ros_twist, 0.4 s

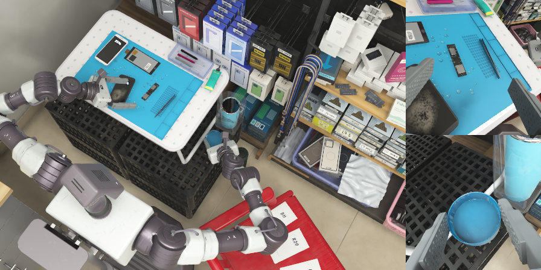R 560 -69 619, 47 63 -62, 80 -60 0, 65. L 470 247 831, 61 -56 -56, -61 -78 11, 104. Camera -63 -432 2473, 31 20 -93, 54 -84 -1

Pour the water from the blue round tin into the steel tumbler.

right_twist: {linear: {x: -0.038, y: 0.002, z: -0.199}, angular: {x: 0.00, y: 0.00, z: -0.37}}
right_gripper: {position: 0.061}
left_twist: {linear: {x: 0.000, y: 0.001, z: -0.001}, angular: {x: 0.00, y: 0.00, z: 0.00}}
left_gripper: {position: 0.104}
